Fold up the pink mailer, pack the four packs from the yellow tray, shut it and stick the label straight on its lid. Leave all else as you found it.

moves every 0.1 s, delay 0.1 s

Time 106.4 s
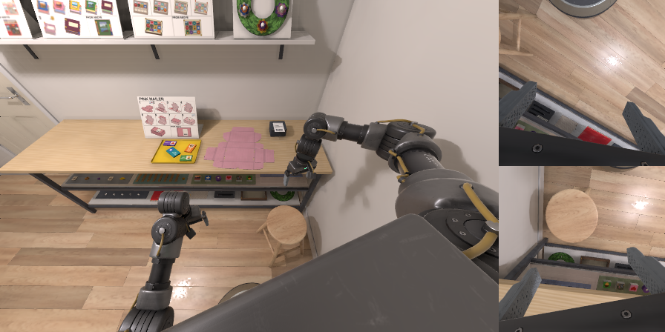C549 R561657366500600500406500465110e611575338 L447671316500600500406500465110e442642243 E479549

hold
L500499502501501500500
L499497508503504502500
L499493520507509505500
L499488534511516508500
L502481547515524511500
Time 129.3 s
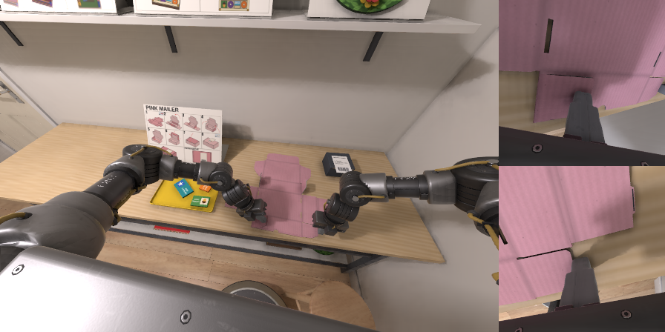C549 R578674313500600500598500480000e625569298 L521671325552585490583447483000e426592335 E511549

R496491501 L500505499500500500500
R494489502
R492486502
R489484503501500502500
R485484503502500509500
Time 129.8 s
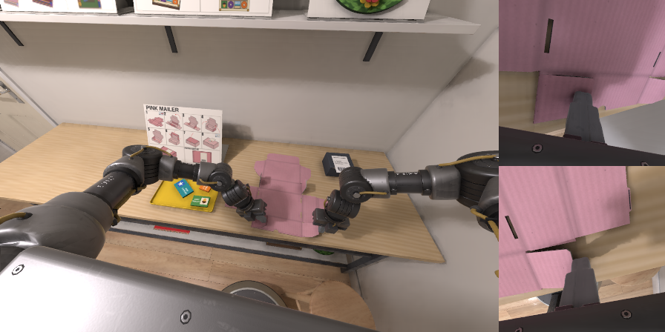C549 R577668313501600500598499480000e625565299 L521671325552585490583447483000e426592335 E511549

R480485504503500516500
R472489506504500520500
R464493507504500521500
R462497508504500521500e511514486
R463499509504500521500
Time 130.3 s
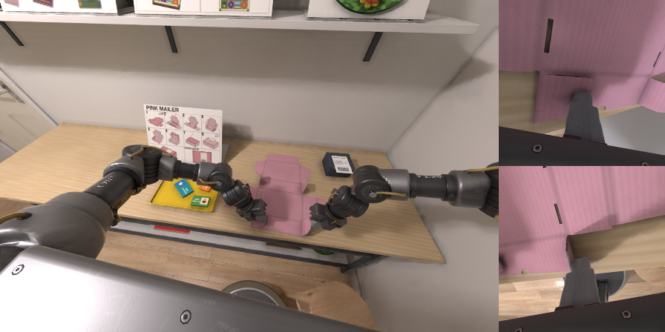C549 R563662316471595506593530480000e634567291 L521671325552585490583447483000e426592335 E511549

R465509507504500520500
R469518506504500519500 L500503500
R478521505502500513500 L499494500500500504500
R487517503 L496482500501500509500
R493513502501500501500 L484472503503500514500
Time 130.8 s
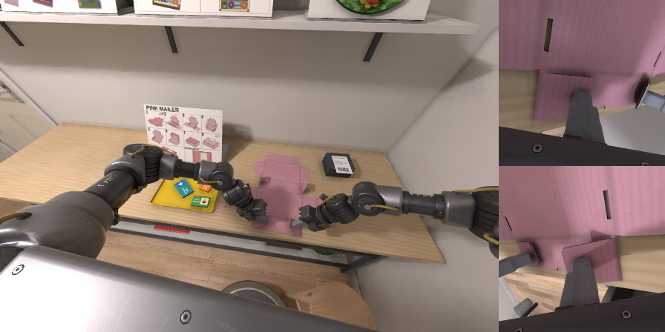C549 R549670319448585510583553482000e634580286 L520668324548587490586451483000e428588336 E511549

R497509500501500499500 L471472505504501517500
R500496499500500496500 L460482508504500519500
R503482499498500492500 L459491508503500519500
R515472497497500487500 L472483506502500513500
R529472495496500483500e497460515 L488471503501498506540e506472507
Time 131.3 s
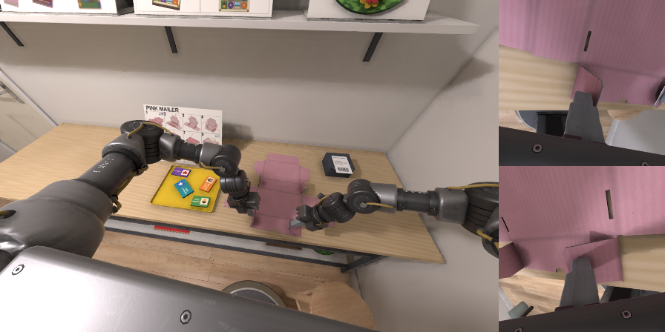C549 R551665318457590509588544482000e632575290 L505659328522597496595477480000e432573342 E511549

R539482492496500481500e497463513 L498476500498488503540e504479505
R540490492496500481500 L501489499496477502540
R527481495497500487500 L502498499494471502540
R509468499498502495540 L502500500494470502540
R490472503496513500540 L501500500494470502540
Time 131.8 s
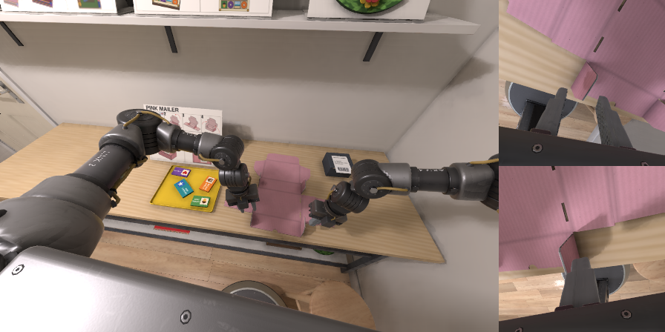C549 R565654315479598504595521479000e632559294 L505652328520598497596481519052e434569343 E511549

R478487506492525503540 L501499499495470502532
R471495508490531504540 L502499499495469502500e507493502
R470497509489533505540 L502500499495469502500e510490502
R470497509490533505540 L502499499494470502500
R470497508490534505540 L502499499494470502500
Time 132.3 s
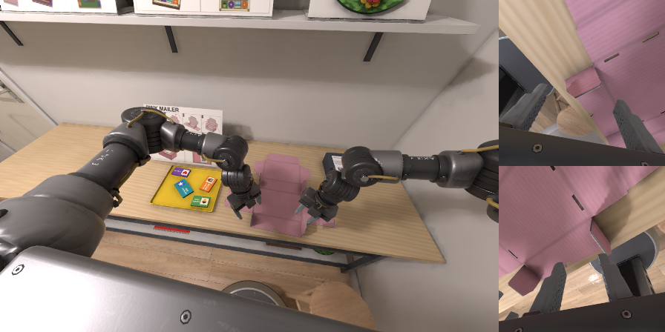C549 R552650319473596501570520432056e624560300 L506652327518598498573488567084e437568343 E511549

R470497508490533504540e484508510 L502500499494470502500
R470498509490533504539e483507510 L501500499495470502500e507496501
R469503508490533504500e482512509 L501501499495470502500e509490502
R468508508489532505500e481518508 L502501500495473502500
R467516507488531505500e477523508 L505506499496481501500
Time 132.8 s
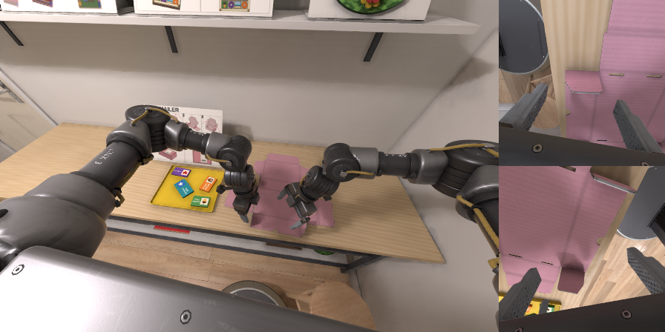C549 R536651324466594501518507402110e615566305 L507652327516599497529498596084e440566344 E511549

R467520507489530504500 L508510498498490501500
R472520505491525503500 L506508498
R479515504493518502500 L502503499500499500500
R489508502496510501500 L500500500
hold
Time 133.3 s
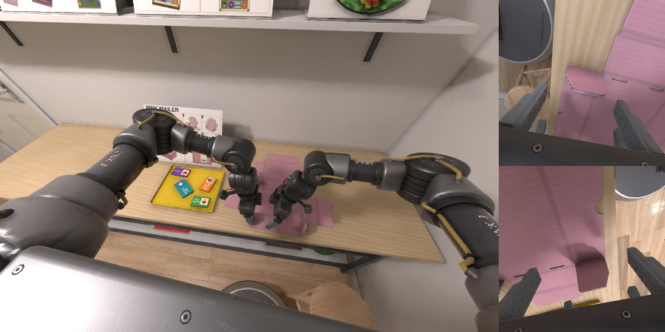C549 R524659327462593500480492402110e605576307 L509655326515599497520500598084e443569343 E511549

R499500500
hold
hold
R498510502500501500500 L497508503500501500500
R496520503 L495517505500502500500
R496526503500501500500 L496525504
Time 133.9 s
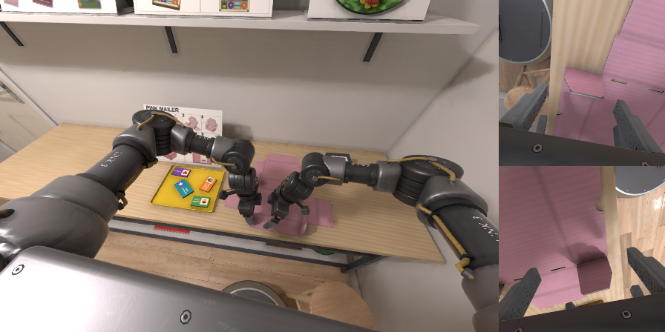C549 R523663327462593501479492403110e604579307 L508658328515599497521500598084e441571343 E511549

R498526502 L498527502
R500520500 L500523500
R500514499 L501516499
R500510500 L500508499
R500508500 L500502500
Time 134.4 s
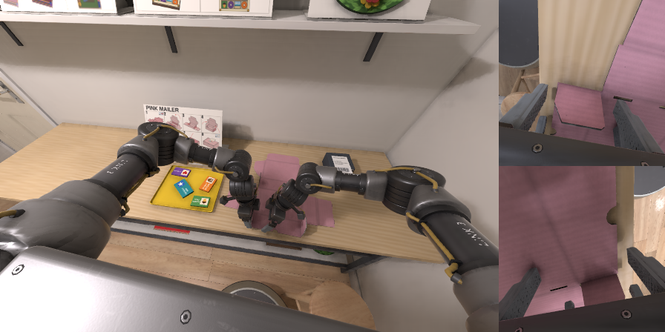C549 R522672328462593501478493403109e602585306 L507668328515599496522500598084e441578341 E511549

R500507500 L500500504e502496501
L501500507
L502499509
L502497508
L502495508
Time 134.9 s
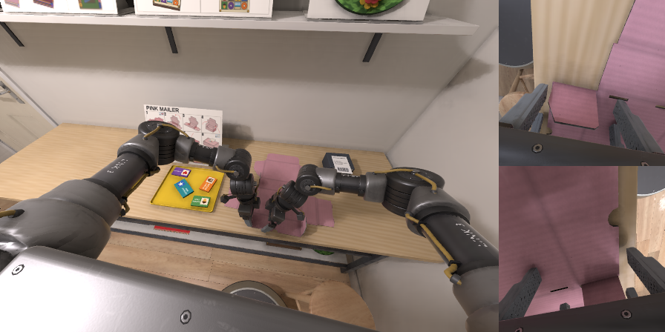C549 R522672328462593503478495403109e602586306 L508667331515599497522500598084e442576342 E511549

L501493509
L501491511
L502489513
L503488515
L504489516
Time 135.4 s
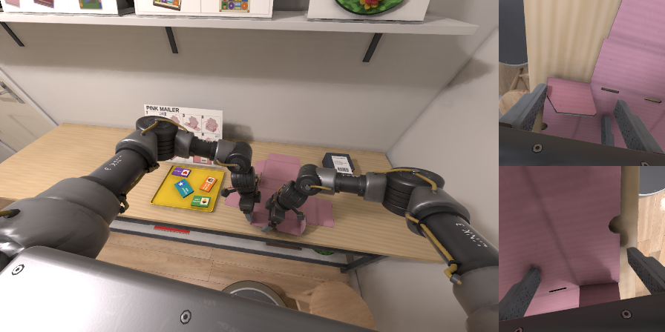C549 R522672329462593504478495403110e602586306 L509663335515599496522501598085e442572343 E511549

L504490518
L504491521
L504494521
L504495520
L504498521
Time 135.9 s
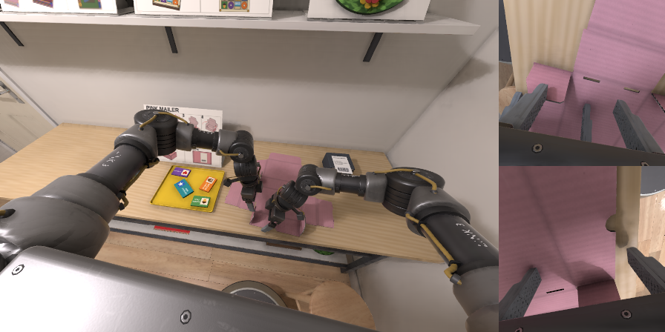C549 R522672329462593504478495403110e602586306 L511658344515599496522500598084e444569344 E511549

R500504498497500501460 L505501521
R501501500498500500460 L505504520
R501497502500500500460 L504506518
R502495504502499499460 L501507513
R504494507503500499460
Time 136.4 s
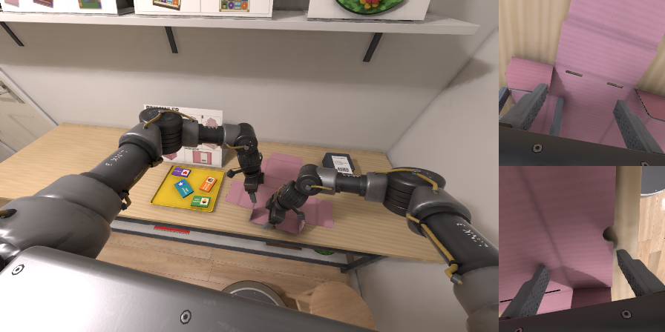C549 R523671329463593505478497403072e603585306 L513658353515599495522502598085e447568344 E511549

R505496507503500499460
R505498506502500500460 L499504501
R503500504501500500460
R501501502500500500467
hold
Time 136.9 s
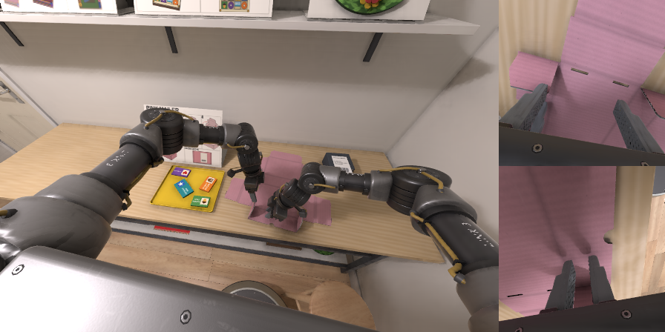C549 R525670332463593509478500402004e604584306 L513659353515599495522501598085e447568344 E511549

R500500500
hold
hold
hold
R500494500500500500540e500493503 L498494501
R499487501500500500540 L497485499
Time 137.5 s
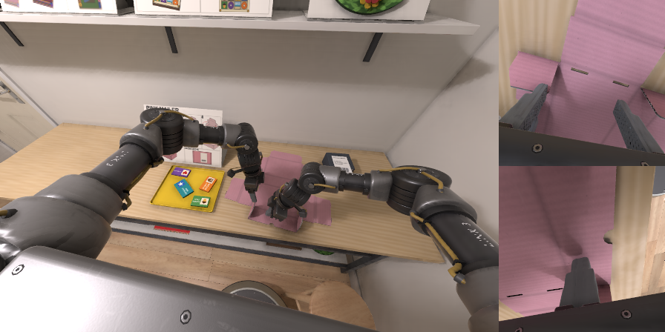C549 R525669331463593508478500402000e604583306 L513658353515599496522501598084e447568344 E511549

R495483503498502501540 L494481488501502500500e491484503
R490483505495505501540 L489485474501504500500e485488502
R488485506494506501540 L485491466501505500500
R489487506495505501540 L484498465500505500500
R493493504497503501540 L487505474
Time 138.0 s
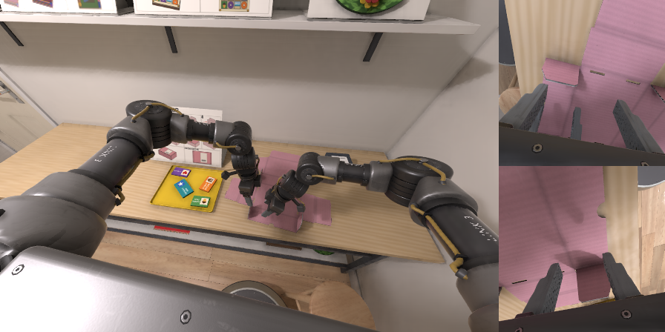C549 R521662334462592505471493404066e601578309 L508652341515599496528499596084e440564344 E511549

R498497502499501500540 L493509484499502500500
R500500500500500500529 L498507492
hold
hold
hold
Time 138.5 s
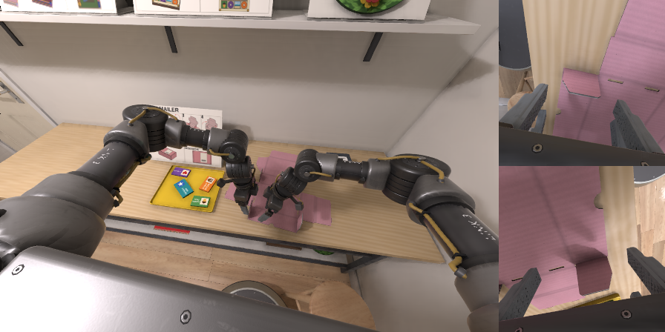C549 R520661334462592504470492405110e600578309 L505654336515599495529500596084e438566344 E511549

R500508499 L500510499
R501517499 L500520499
R501522499 L500528499
R500521500 L500529500
R500517500 L500525500
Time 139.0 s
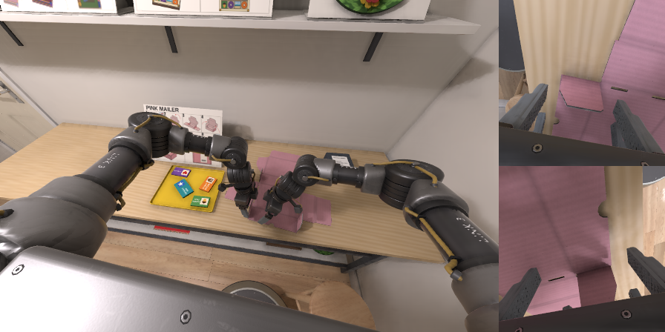C549 R520669334462592504470492405110e599583308 L505664336515599495529500596084e439573342 E511549

R500513500 L500517500
R500510500 L500508500
R500509499 L500503500
R500508499 L501501503
L501501507
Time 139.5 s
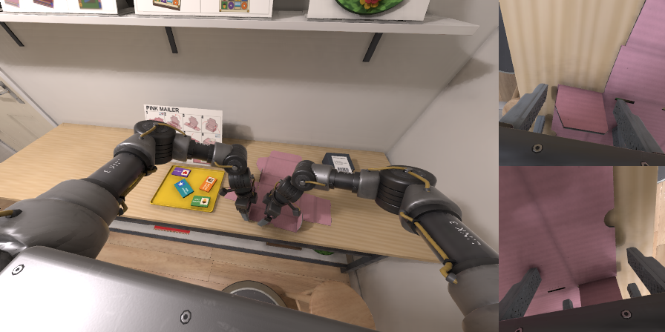C549 R520672335462592506470494405110e599586308 L506669337515599496529500596084e439576342 E511549

L502500509
L502499508
L502497507
L502494507
L502492507
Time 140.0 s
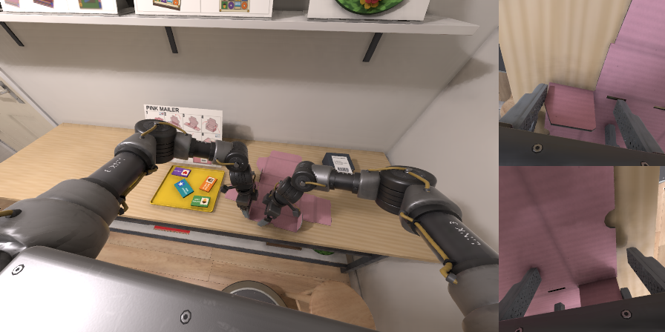C549 R520672335462592507470495405110e599586307 L507668340515599495529500596085e440575343 E511549

L503491509
L503490511
L503490512
L502494509e503491502
L502498506501500500500
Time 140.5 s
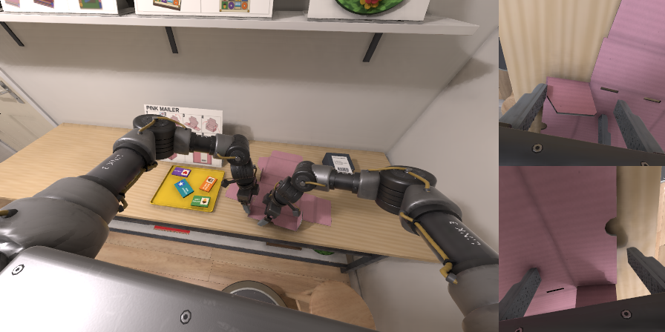C549 R520672335463592507470495405110e599586307 L507663343515599494530501596086e441571344 E511549

hold
L501501504
hold
L501500506501500500500
L501498510501501500500
L503496515501502500500
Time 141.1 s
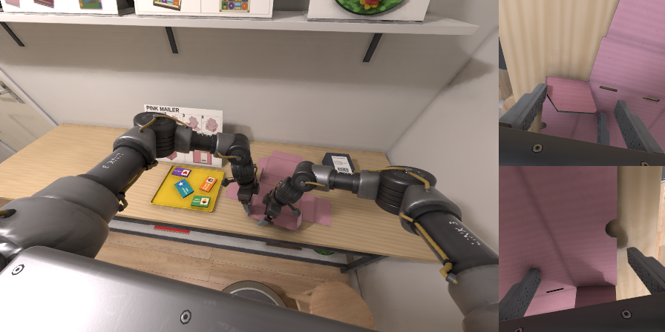C549 R520672335463592507470495405110e599586307 L508663343514599494530501595086e442570344 E511549

L504495519
L506494520
L507493521
L506495519
hold
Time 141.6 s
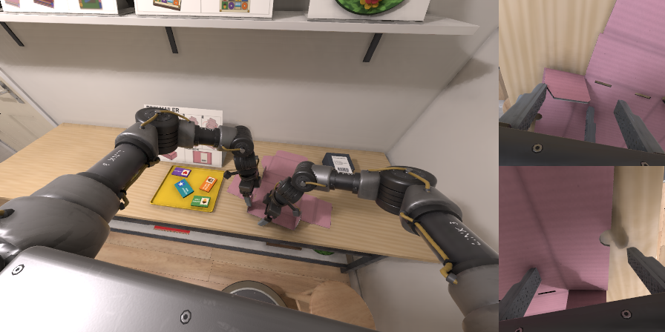C549 R520673336463592508470496405110e599586308 L510659350514599493532503595086e446567345 E511549

hold
hold
L495504496503504499500
L490505486503508499500
R500508497 L488511481
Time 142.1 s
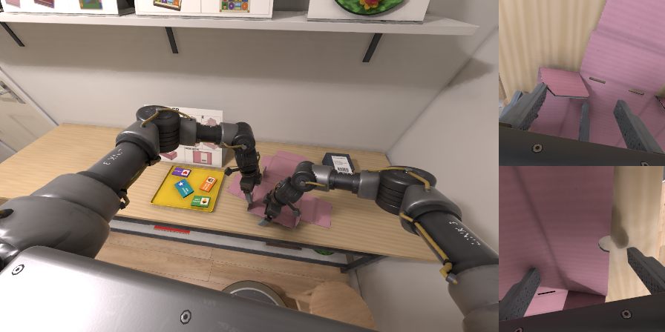C549 R520673335463592508470496405110e599586307 L508659349513599493535502594085e443567344 E511549

R500509497 L490518481
R500511497 L495523489501501499500
R500512497 L500522499
R500512497 L503515507
R500512497 L504505511
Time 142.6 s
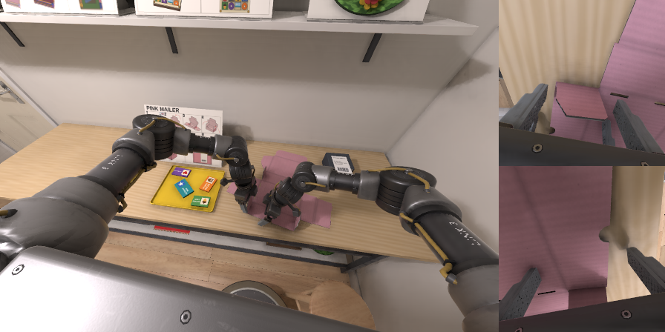C549 R520673336463592509470497405110e599586307 L506667344514599494539499592084e441574343 E511549

L504496512
L504491511
L504489514
L506488517
L507488520
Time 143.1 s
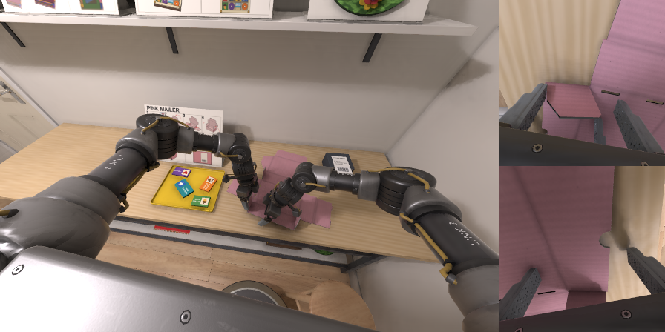C549 R520673336463592509470498405110e599586308 L507664348514599493540501592086e444571344 E511549

L508490521e508489502
L506495517e507491502
hold
L502503506
hold
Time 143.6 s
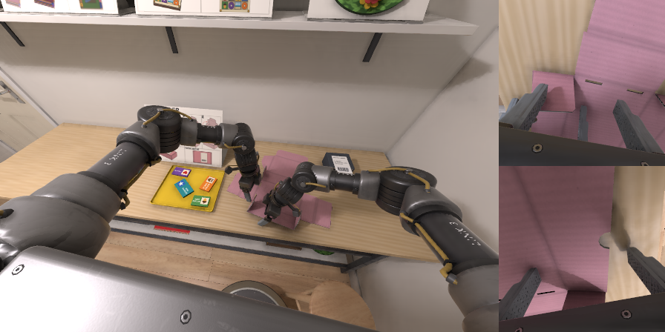C549 R520672336463592509470498405110e599586307 L510660353514599494539500592084e446567344 E511549

hold
hold
hold
L500502504
hold
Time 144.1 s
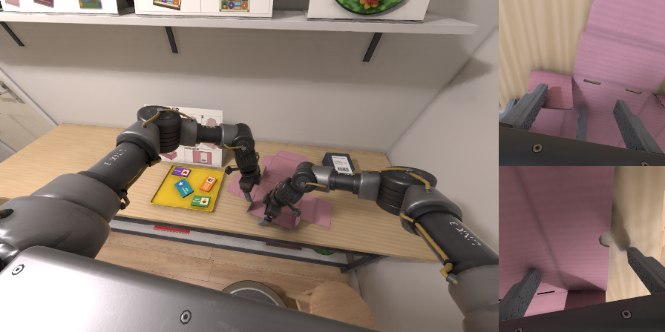C549 R520673336463592509470497405110e599586307 L510660354514599494539499592084e446567344 E511549

hold
hold
L494502492
L489503483
L488507479
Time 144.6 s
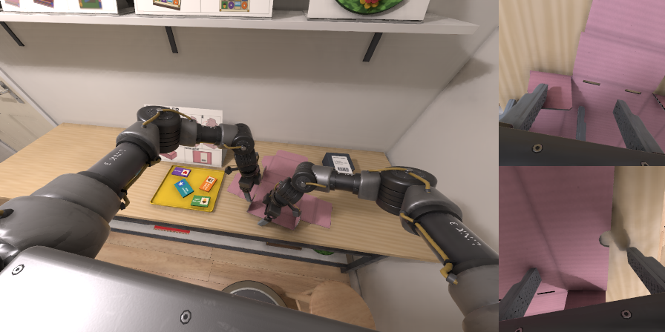C549 R520673336463592509470497405110e599586307 L508660352514599495539499592084e443568344 E511549

L493511482
L500514488
L505513494
L504509498
hold
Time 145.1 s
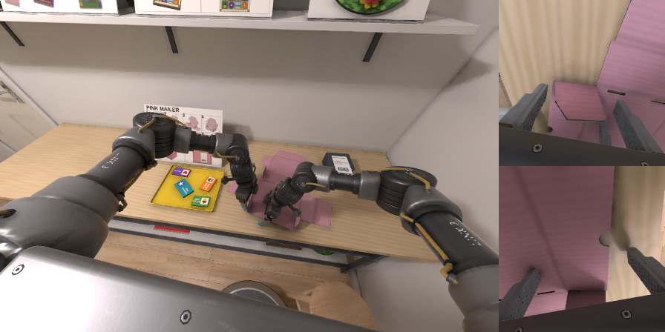C549 R520673336463592509470498405110e599586307 L507665344514599494539499592084e442572344 E511549

hold
L500501502
hold
L500503502501501505500
L499507504504500512500
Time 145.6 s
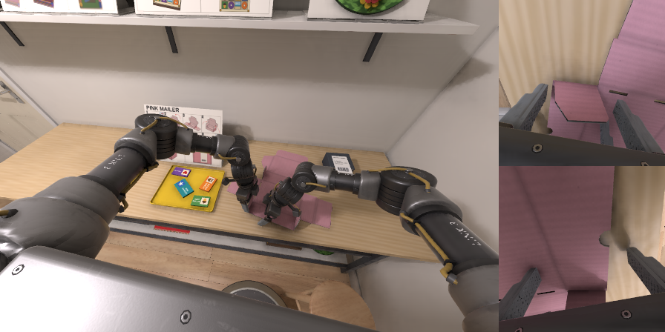C549 R520673336463592509470498405110e599586307 L507666344512599495540500592084e444572344 E511549

L501507506506500514500
L503504507
L503499509
L502496510
L504492512
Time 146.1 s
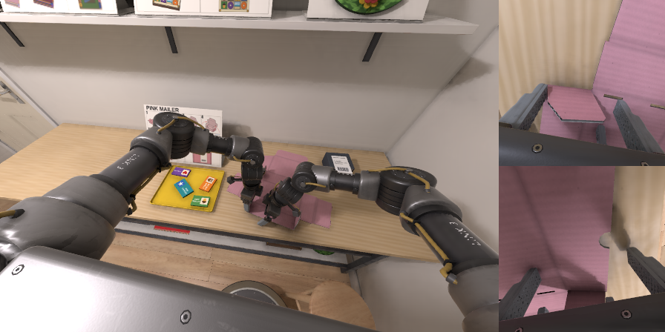C549 R520673336463592509470498405110e599586308 L508666347500600500540500592085e454571343 E511549

L506491515
L507490518
L508490520
L508492520
L508495520
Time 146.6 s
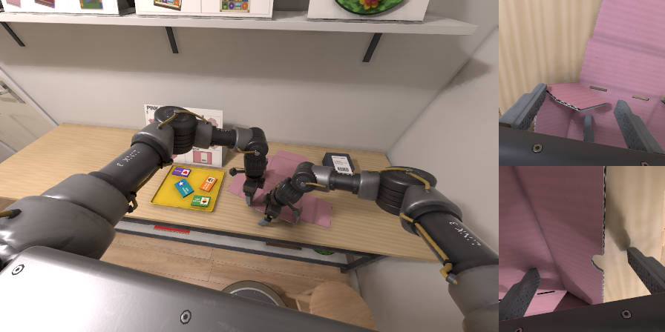C549 R520673336463592510470498405110e599586308 L510660353499600499540502592086e457566344 E511549

L506499516
L503502510
hold
L501504505
hold
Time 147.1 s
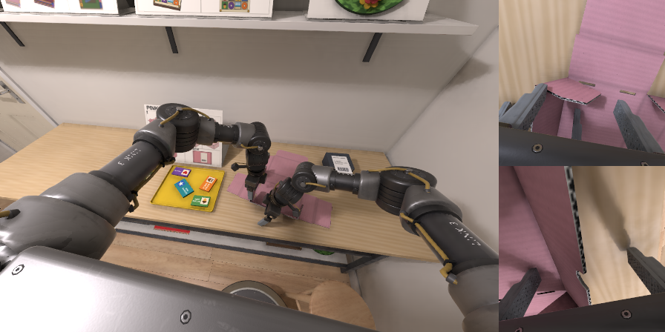C549 R520673336463592509470498405110e599586308 L511659356499600499540501592085e459565344 E511549

L502504506
L504503513
L507502520
L508504524
R500511497494500501460 L508506523
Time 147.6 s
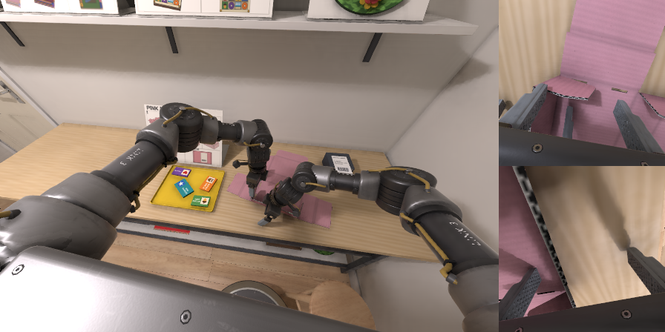C549 R520673336463592509470498405110e599586308 L513658361499600499540501592085e462565343 E511549

R499504498496501502460 L507507519
R499498500497503503460 L505507515
R499494507499505504460e505497499 L503506509
R500492518502506504460
R499495521504506503460
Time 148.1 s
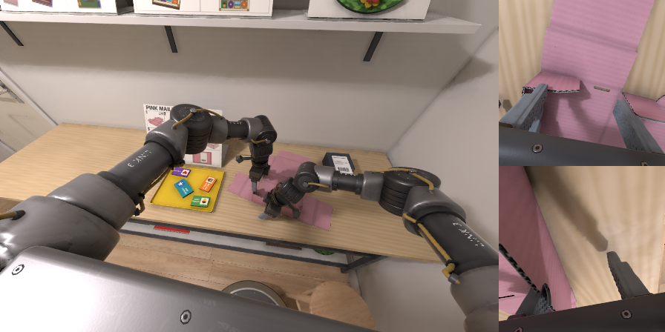C549 R520671339460591513464498407048e601586306 L515659366499600499540501592084e467565341 E511549

R496498519504505502460
R496500513502503502466
hold
hold
hold
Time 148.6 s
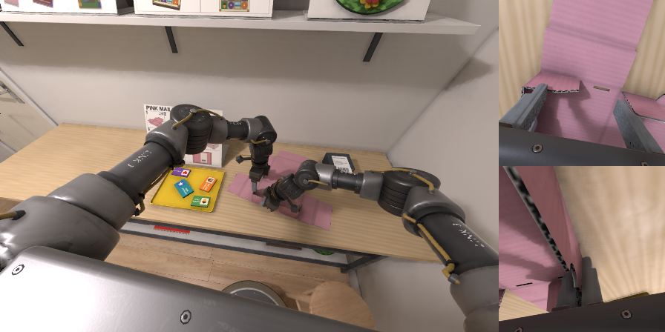C549 R519670344458589519459500409003e600587306 L515659366499600499540501592084e467565341 E511549

hold
L500497501
L500488501
L501482503
L502482503e500484502
R500501496500498500500 L504489502500497500500e505490500
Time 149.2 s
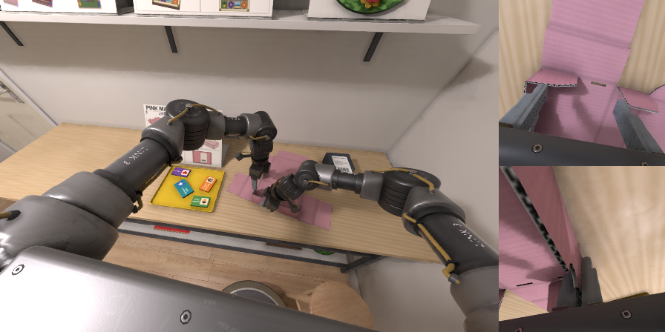C549 R519670344458589519459500409003e601587306 L516653366500600500540500592084e466561341 E511549

R501501493500497500500 L507496501500494500500
R503501488499496500500 L510501501500490500500
R505500483499495500500 L512501501500488500500
R507500478499493500500 L512500500500489500500e515498496
R507500475499492500500 L510500500500491500500e512496496
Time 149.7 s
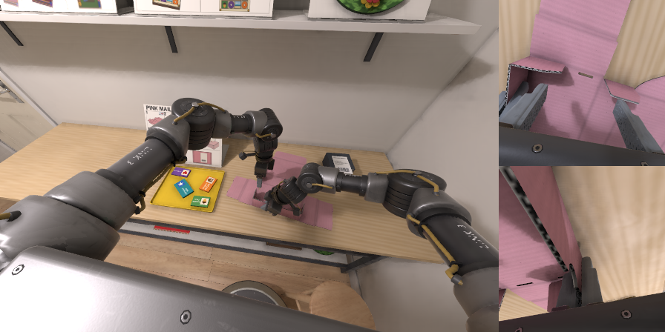C549 R521670337457589516467501406003e605587304 L521652367500600500524500597084e471560340 E511549

R507500474499492500500
R507500474499492500500 L502500500500498500500
R507500477499493500500 L500500500
R505501481499494500500
R504501485499495500500
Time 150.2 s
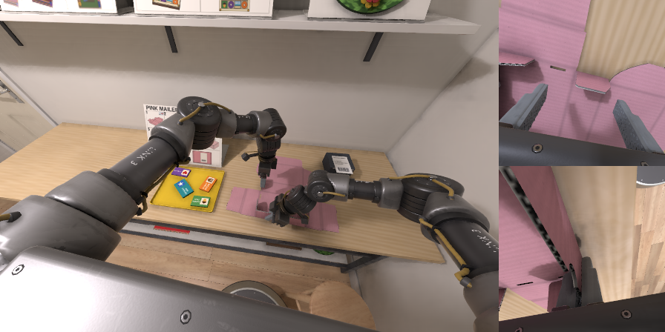C549 R524670325456589510479501402003e611587301 L522652367500600500520500598084e473560339 E511549

R503501490499497500500 L500501500
R502501495 L500508500
L499514500
R500501500 L499512500
hold
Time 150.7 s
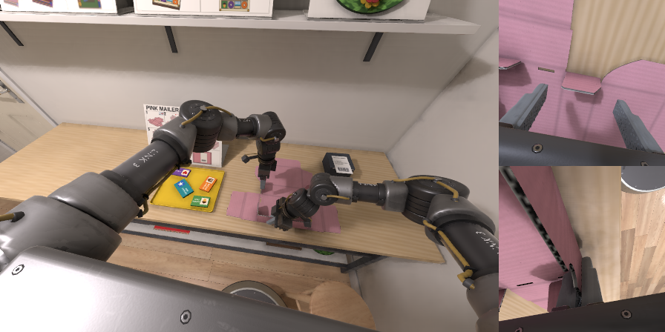C549 R525670323455589508482500402003e612587300 L522656367500600500520500598084e474562339 E511549

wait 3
L500500500
L500499499
L500499498
hold
hold
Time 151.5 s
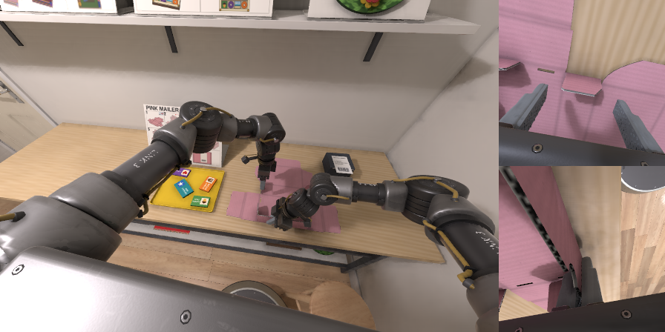C549 R525670323455589508482500402003e612587300 L522656366500600500520500598084e474562339 E511549

hold
L498513499
L497526497500499500500
L497531496
L498527497500499500500
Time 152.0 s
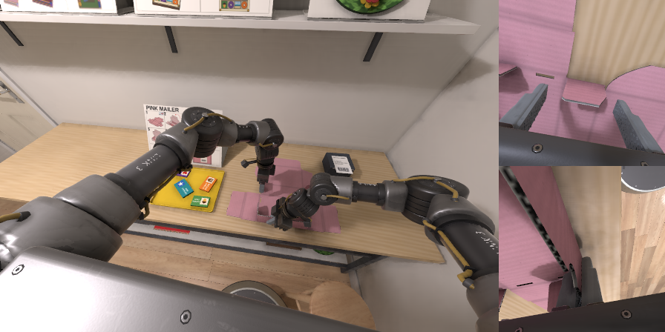C549 R525670323455589509482500402003e612587300 L521664365500600500519500598084e474568338 E511549

L498516494
L499505491
L498497490
L498494489
L498491487
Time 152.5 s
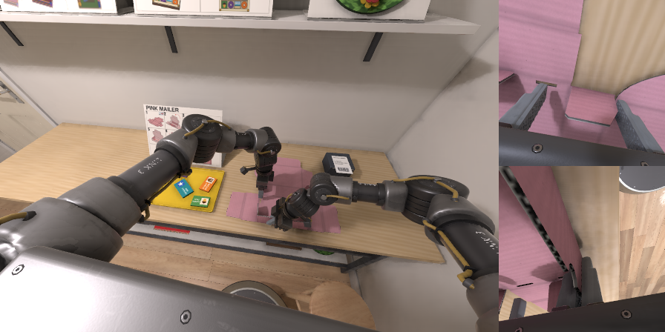C549 R525670322455589507483499401003e612587300 L520667362500600501518499598086e471570338 E511549

L499488486
L498488483
L497488480
L496490477
L496492477e491493503
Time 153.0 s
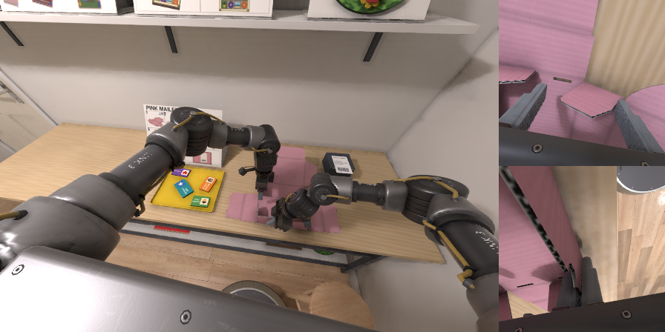C549 R525670322455589507483499401003e612587300 L519660355500600502518498598086e465566341 E511549

L497497483
hold
hold
hold
L499502489
